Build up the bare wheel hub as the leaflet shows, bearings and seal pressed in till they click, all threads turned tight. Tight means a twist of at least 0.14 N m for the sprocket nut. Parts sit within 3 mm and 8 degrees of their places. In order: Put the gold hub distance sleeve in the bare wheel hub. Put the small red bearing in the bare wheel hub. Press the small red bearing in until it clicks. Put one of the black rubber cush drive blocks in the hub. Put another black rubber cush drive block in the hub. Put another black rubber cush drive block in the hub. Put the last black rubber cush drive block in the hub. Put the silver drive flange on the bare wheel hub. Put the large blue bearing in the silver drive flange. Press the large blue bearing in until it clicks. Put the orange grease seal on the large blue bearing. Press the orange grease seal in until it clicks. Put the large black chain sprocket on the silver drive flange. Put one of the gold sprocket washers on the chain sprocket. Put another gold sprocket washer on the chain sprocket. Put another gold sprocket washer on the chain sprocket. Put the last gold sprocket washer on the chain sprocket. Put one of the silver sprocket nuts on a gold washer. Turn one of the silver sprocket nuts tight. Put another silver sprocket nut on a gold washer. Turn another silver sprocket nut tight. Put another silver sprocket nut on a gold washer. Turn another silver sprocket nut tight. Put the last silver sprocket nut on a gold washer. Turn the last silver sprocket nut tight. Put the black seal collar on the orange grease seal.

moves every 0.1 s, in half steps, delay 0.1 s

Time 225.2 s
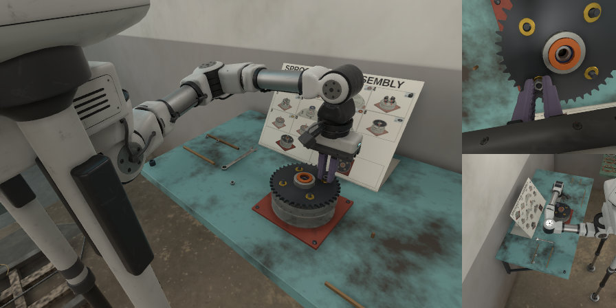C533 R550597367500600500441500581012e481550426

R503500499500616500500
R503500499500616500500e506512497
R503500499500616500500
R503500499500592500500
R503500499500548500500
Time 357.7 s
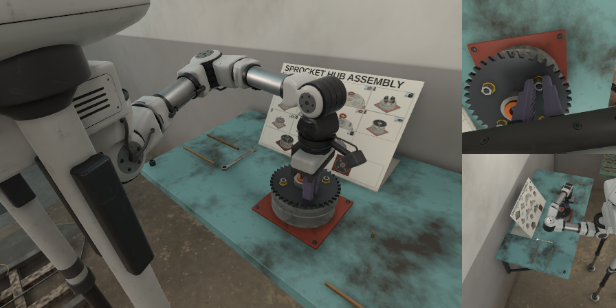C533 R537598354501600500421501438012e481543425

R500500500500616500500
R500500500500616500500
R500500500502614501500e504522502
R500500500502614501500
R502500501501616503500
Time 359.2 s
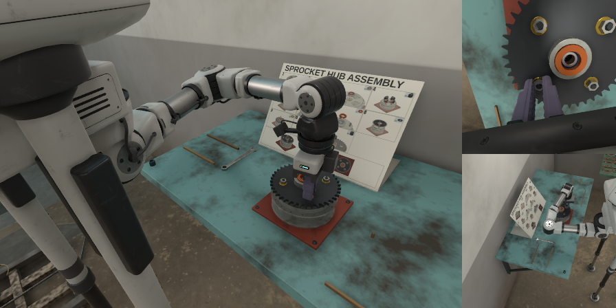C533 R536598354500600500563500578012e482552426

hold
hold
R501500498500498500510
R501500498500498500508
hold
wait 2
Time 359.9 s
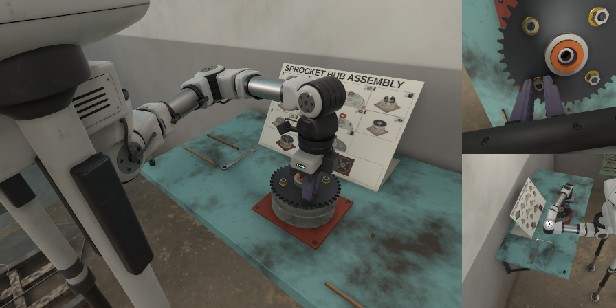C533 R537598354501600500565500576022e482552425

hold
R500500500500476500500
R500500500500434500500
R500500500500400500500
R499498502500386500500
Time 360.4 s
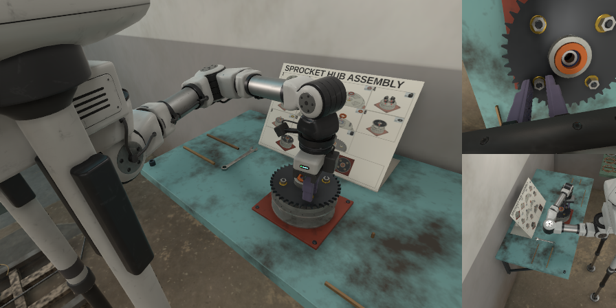C533 R537598354500600500540500592020e482550425

R500498500500384500500
R500500500500384500500
R500502500500386500500
R500500500500386500500
R500500500500386500500
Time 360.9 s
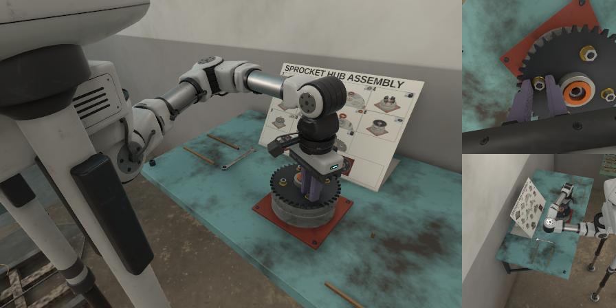C533 R537598354500600500444500583020e481544425

R500500500500384500500
R499500502500384500500
R500500500501384498500e496482498
R500500500501386498500
R500500500500386500500
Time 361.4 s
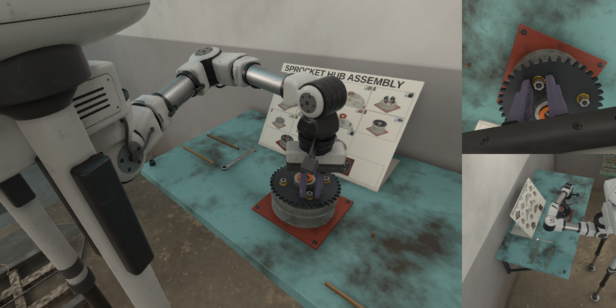C533 R537598354500600500400500497020e480539425

R500498500500384500500
R500500500500384500500
R500500500501386498500
R499500502501386498500
R500500500501386498500
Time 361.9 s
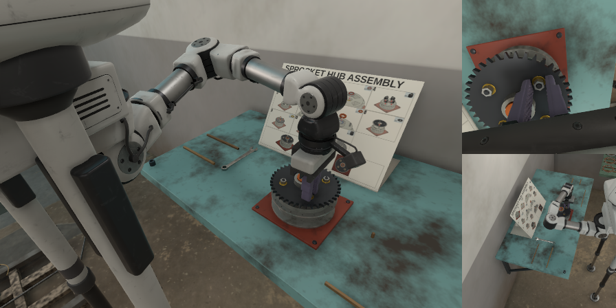C533 R537598354500600500449501414020e479531423

R500500500498384499500
R500500500498384499500e497496501
R500500500500384500500e501508503
R500500500500386500500
R500500500500386500500e500500500
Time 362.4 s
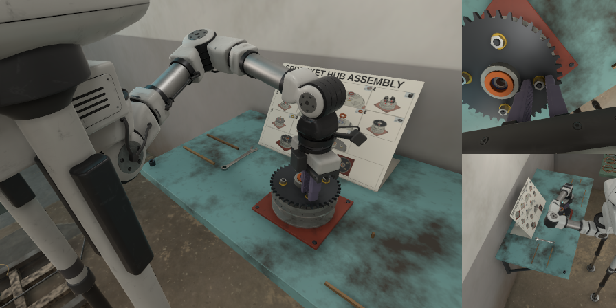C533 R537598354500600500546500411020e478528422

R500498500501386498500e501506503
R500500500500384500500
R500502500500408500500
R500500500502452501500
hold
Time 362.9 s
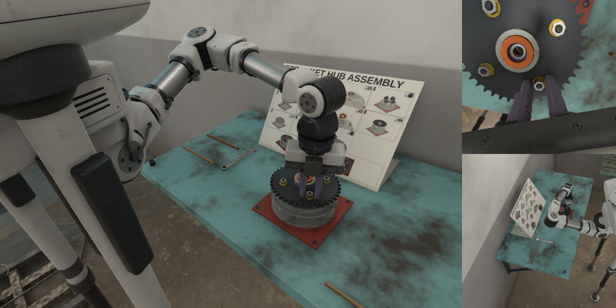C533 R537598354501600500598499480020e478526422

R500500500500498500500
hold
hold
R500500500500502500480
hold
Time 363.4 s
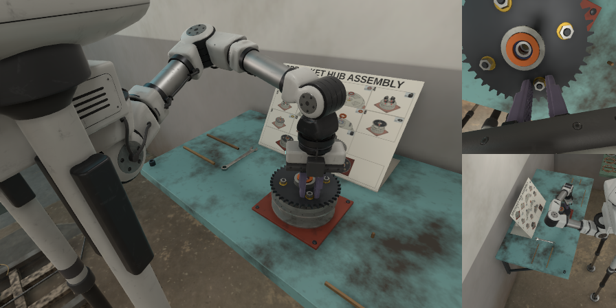C533 R537598354500600500598500482020e478526422

hold
hold
R500500500500506500500
R500500500500544500500
R500500500500586500500
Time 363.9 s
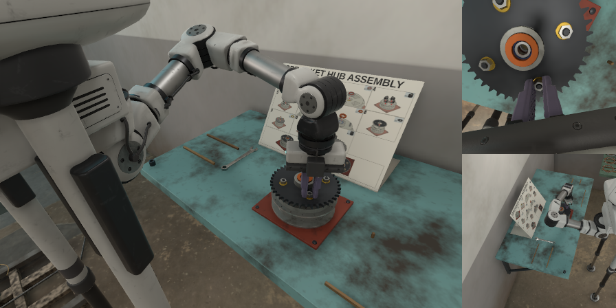C533 R537598354500600500598500478012e478527422

R500500500500610500500
R500500500499614502500e506538510
R498500499499614502500
R498500499499614502500
R498500499499614502500
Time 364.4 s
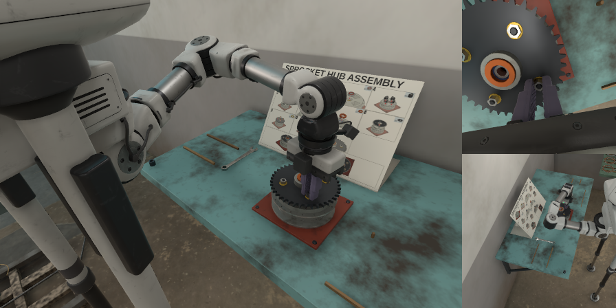C533 R537598354501600500539500408012e479535424

R498500499499614502500
R500500500499614502500
R500500500500614500500e505530503
R500500500500614500500
R500500500500614500500
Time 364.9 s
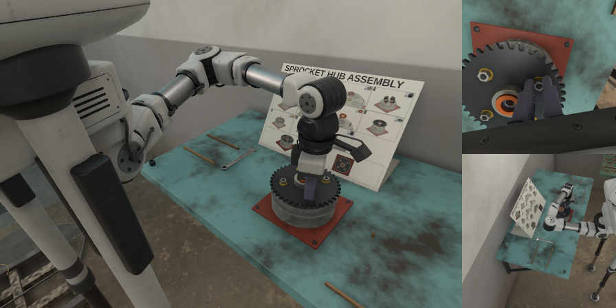C533 R537598354501600500444500417012e480542425

R500500500500614500500
R500500500500614500500
R500500500502614501500
R500500500502614501500e507526499
R500500500500614500500
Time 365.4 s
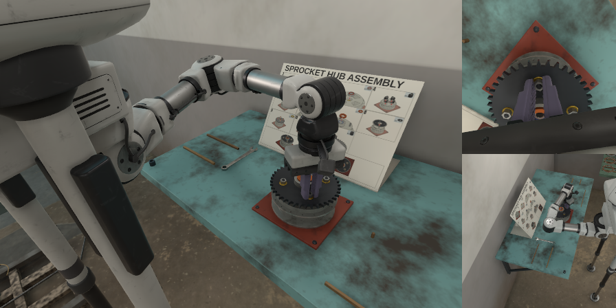C533 R537598354501600500400501502012e481547425

R502500501499614502500
R502500501499614502500
R502500501500614500500
R502500501500614500500
R502500501500614500500
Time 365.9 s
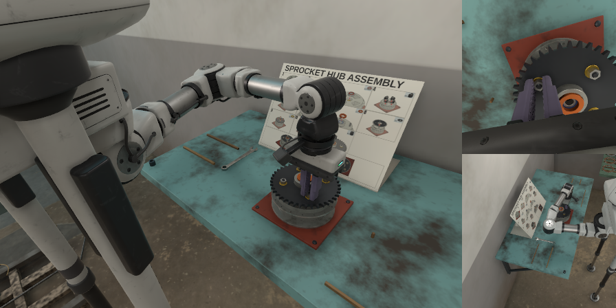C533 R536598354500600500448500585012e482552425

R502500501500614500500
R503500499500616500500e501488498
R503500499500616500500
R503500499500608500500
R503500499500570500500
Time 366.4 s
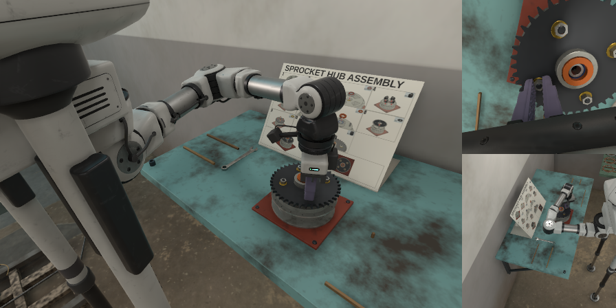C533 R536598354500600500543500590012e482552426

R501500498500530500500
hold
hold
R501500498500502500510
R501500498500502500508
hold
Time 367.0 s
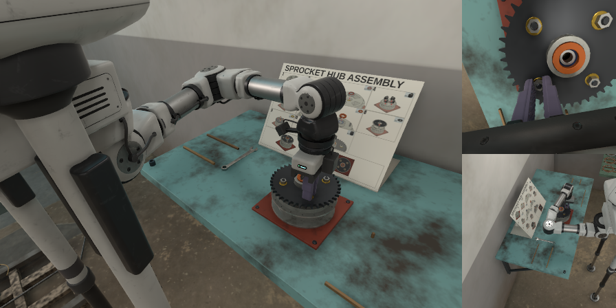C533 R536598354500600500561500579012e482552425

hold
R500500500500494500500
R500500500500462500500
R500500500500426500500
R500500500500406500500
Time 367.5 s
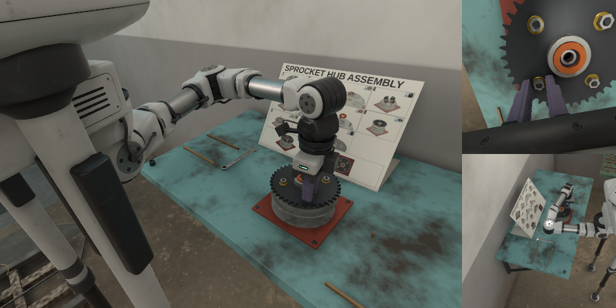C533 R537598354500600500548500588020e482551425

R500500500500400500500
R500500500500400500500
R500500500500406500500
R500500500500440500500
R500500500500476500500
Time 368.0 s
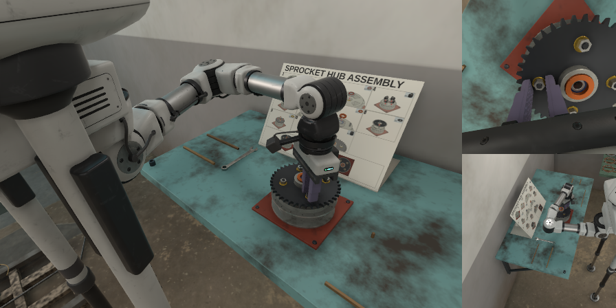C533 R537598354500600500467500594020e482547425

hold
hold
R500500500500500500480
hold
hold
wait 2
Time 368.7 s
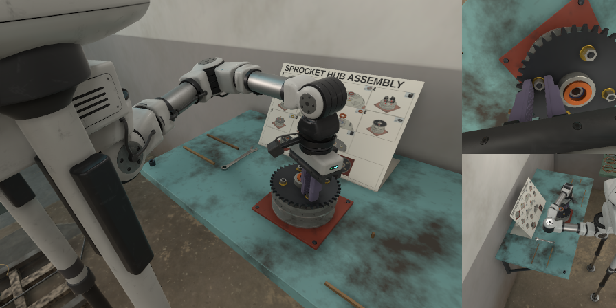C533 R537598354500600500463500593012e481547425

hold
R500500500500504500500
R500500500500526500500
R500500500500548500500
R500500500500542500500
hold
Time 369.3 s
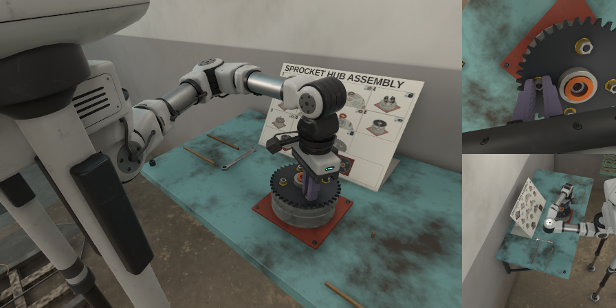C533 R537598354500600500482500598012e481548426

hold
hold
R500500500500504500510
R500500500500504500509
hold
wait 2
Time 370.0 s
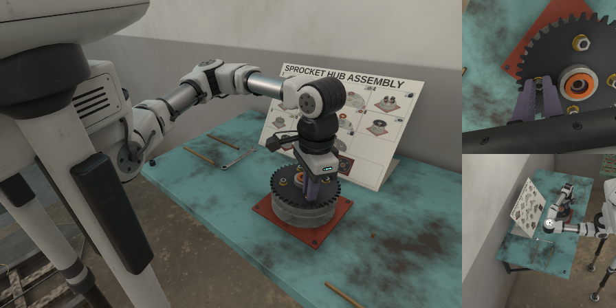C533 R537598354500600499485501599021e481548426

hold
R500492500
R500476500
R500474500
R500484500
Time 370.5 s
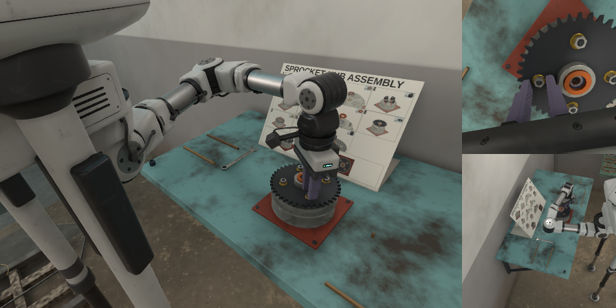C533 R537595354500600500485500599021e481546425

hold
hold
hold
R492478507500496500514
R482458517500490500500
R458454541501484498500
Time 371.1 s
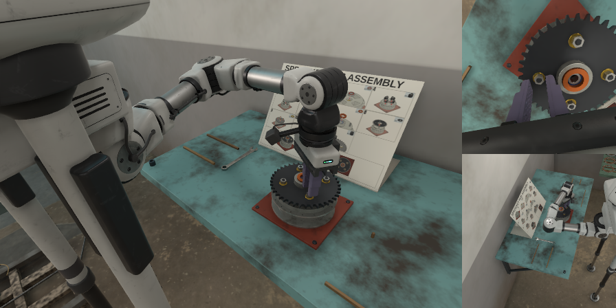C533 R536591355500600500484500599021e479544426

R434466560502480501500
R419482575502476501500
R415494577500472500500e374488537
R415506577500470500500e360480529
R414510576499468502500e358488519
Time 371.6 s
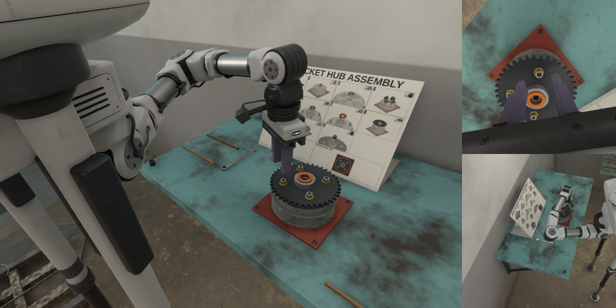C533 R518586371501600500464500593035e451540435

R415512574499468502500
R415512574499468502500
R413514573500466500500
R410512570502464501500
R408512566502464501500
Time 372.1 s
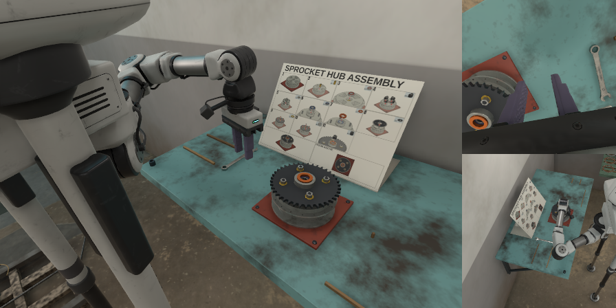C533 R494589392501600500436501577035e415545435

R407512563502464501500e359504449
R403514562500464500500e356488430
R401512558499464502500e363496422
R401512553499464502500
R400512551500466500500
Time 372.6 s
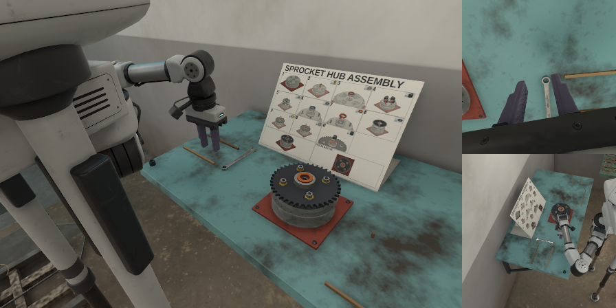C533 R472592406501600500417500556035e380547418

R397514547502466501500e398520402
R396512546502466501500e408488389
R395512543499466502500e419486388
R395512543500468500500e433502392
R396518542500472500500e447524404
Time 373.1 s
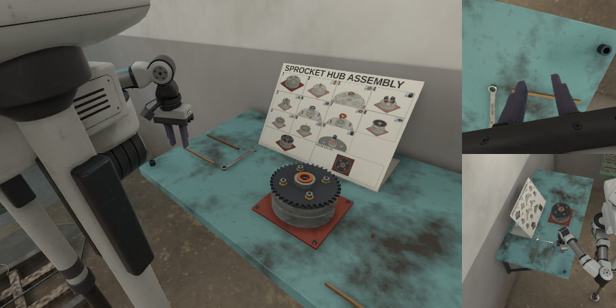C533 R445595418500600500404500529035e357549391

R398526543502472501500
R403538541502474501500
R415552536502476501500
R441556525499482502500
R470552513499488502500
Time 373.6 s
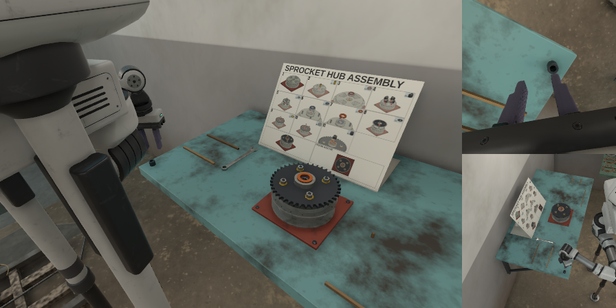C533 R421605428501600501400501506035e349557373

R490532506
R497514501
hold
hold
hold
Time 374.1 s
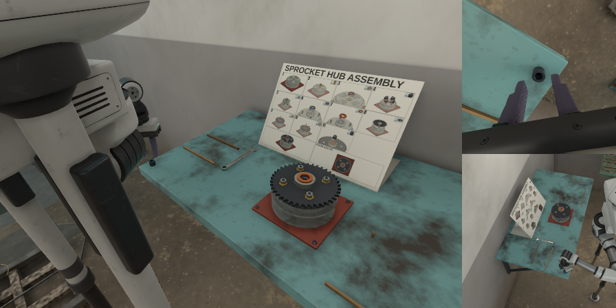C533 R419610429500600500400500503035e349559372

R502516501
R502534501
R500538500
R500528500
R500514500
hold
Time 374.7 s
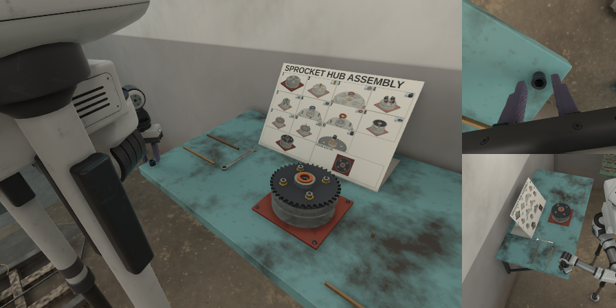C533 R419617429500600500400500503035e349562372

hold
R500500500501500498465
hold
hold
hold
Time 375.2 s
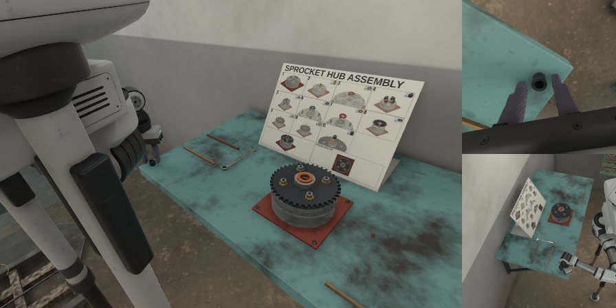C533 R419617429501600501400501503029e349563371

hold
hold
R500496500
R501478498
R504454497
R514426491
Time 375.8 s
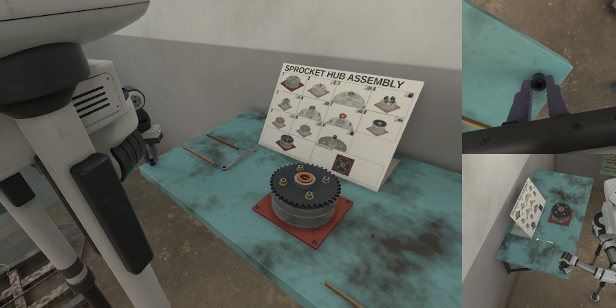C533 R419615429501600501400501503020e349560371

R529408484499500502500
R554410472
R573424462
R588446454
R595462449
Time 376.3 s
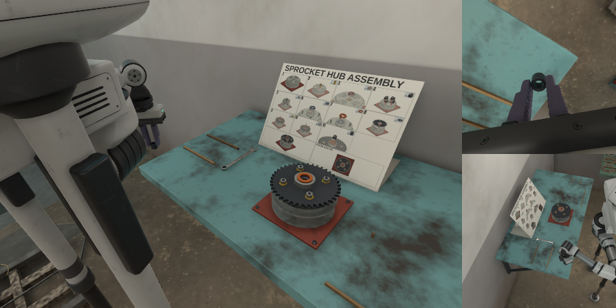C533 R431594423500600501400500503020e353547382

R601476447
R604482447
R605486448
R606486446
R605486445
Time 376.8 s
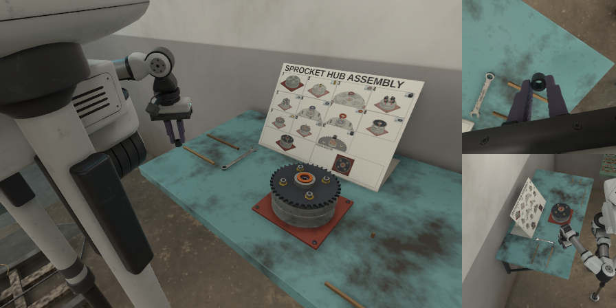C533 R457588409500600501400500503020e369535405

R605486445
R605488448e618442572
R605488448e629462572
R605486448e639486570
R606486446501500498500e648502566
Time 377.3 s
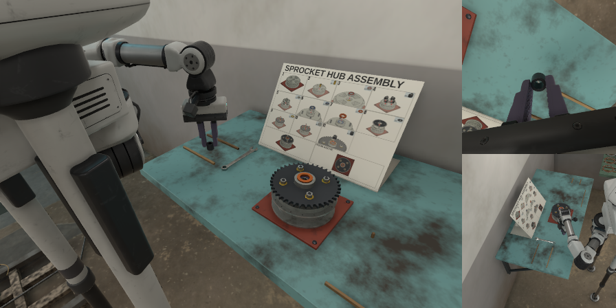C533 R483585395500600501400500503020e401525425

R605486448e650504551
R606486446e652510538
R605486448e648512525
R604488447e642500506
R604492447
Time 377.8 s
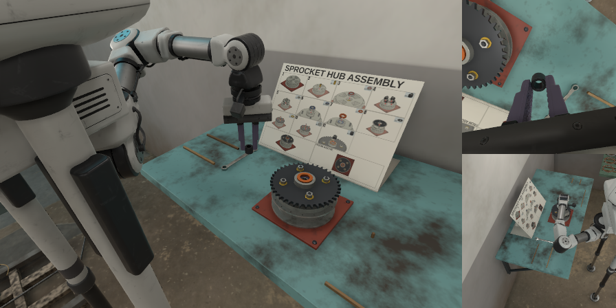C533 R510581382500600501400500503020e439526433

R604498447e628502485
R603512448e627526484
R594530453e612532481
R565544467
R534548484
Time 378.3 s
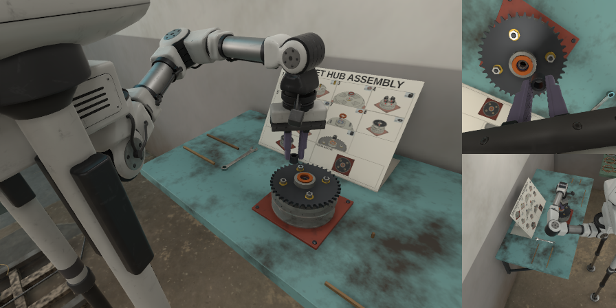C533 R534584368500600500400500503020e468529428

R509534496
hold
R500502500
hold
hold
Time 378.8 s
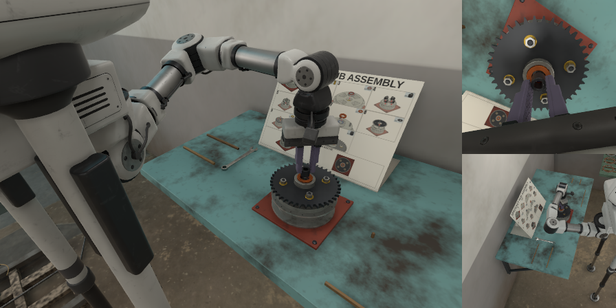C533 R537590367500600501400500503020e470531428

R501504503
R501508503500498500500
R502510501500488500500
R500510500500476500500
R500508500500470500500
R498508499501468498500
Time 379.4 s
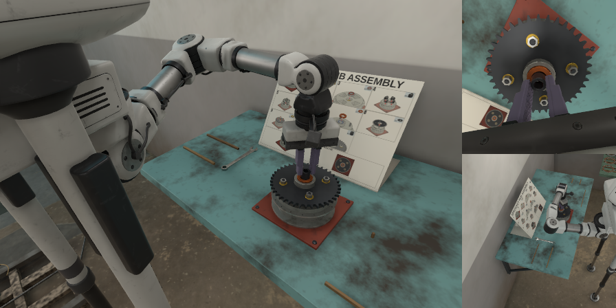C533 R537592367500600501400500492020e470531428

R498508499501468498500
R500508500500470500500
R500506500498470499500
R500504500498472499500
R500502500500480500500
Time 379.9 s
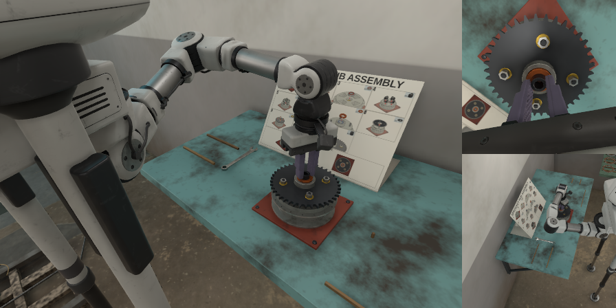C533 R537594367501600500406501465020e469530428

R500502500
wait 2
R500502500500502500510
R500502500500502500509
hold
R500502500500500500500
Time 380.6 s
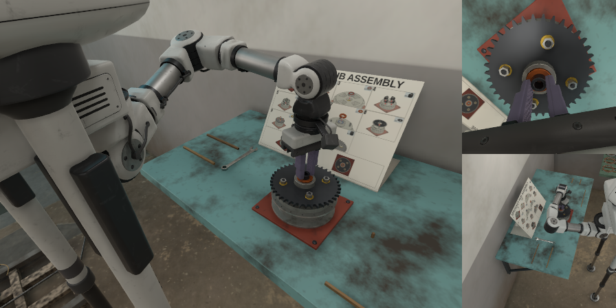C533 R537594367501600500408501460020e469529427

hold
hold
R500494500
R500482500
R500478500
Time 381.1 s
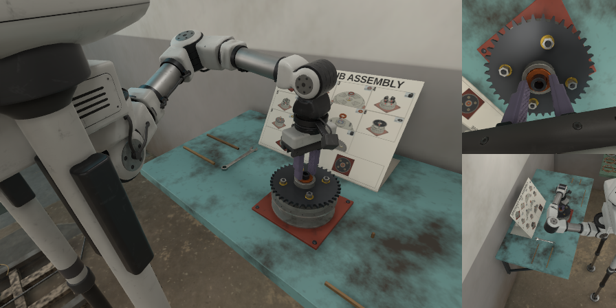C533 R537592367501600500408501460029e469529427

R500486500
R500496500
hold
hold
R489478499500500500521
R478452495e481484501
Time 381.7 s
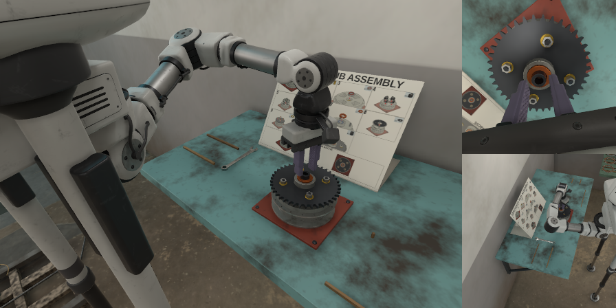C533 R537590367501600500408501460029e468527427

R465424493e481498506
R461412493e479496505
R463422494e477484501
R471442496e481478497
R484468496
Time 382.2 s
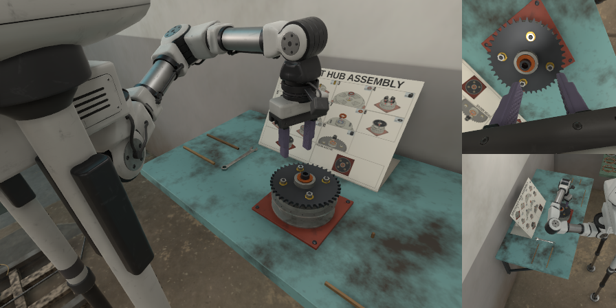C533 R528572366501600500408501460050e462524428

R494488499
hold
hold
hold
hold
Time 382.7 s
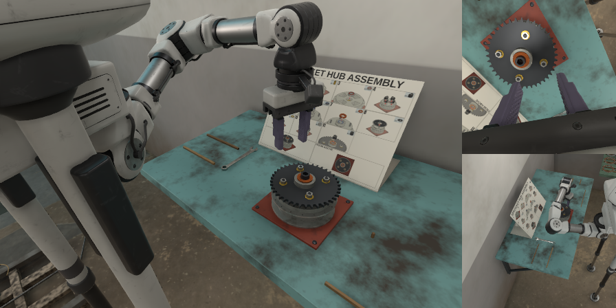C533 R527569366501600500408501460050e462523428

hold
hold
hold
hold
hold
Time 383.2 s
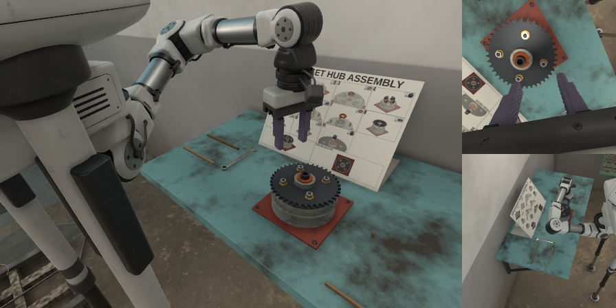C533 R527569366501600500408501460050e462523428

done
